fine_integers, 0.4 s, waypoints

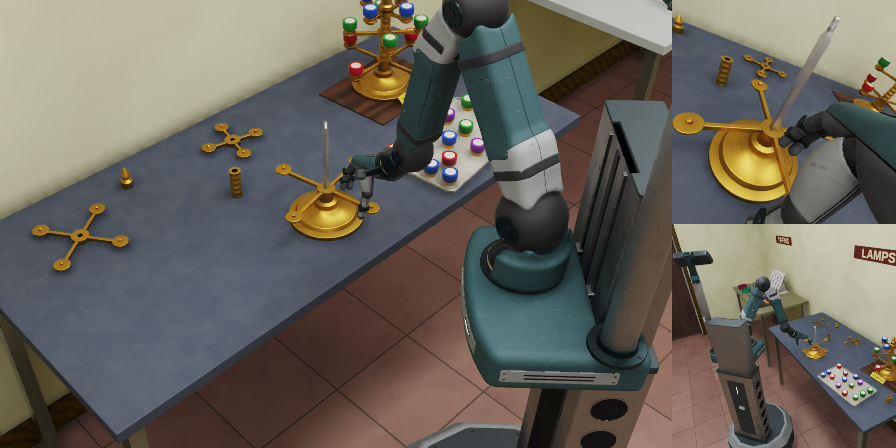R 345 -321 118, 26 5 -96, 34 -94 5, 76, tips 15 3 124, 23 94 126, 7 94 126. Base. Camera 331 1039 1240, 3 -75 -66, -100 -4 0
34479,-32066,11827,-30648,-5412,-4239,7620,1500,262,12439,2345,9361,12571,663,9403,12554,0,0,0

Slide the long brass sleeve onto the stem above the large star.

39363,-31105,12195,-30255,-9747,-2497,4467,1495,1857,12431,2342,7740,12587,661,7474,12567,7,0,-1
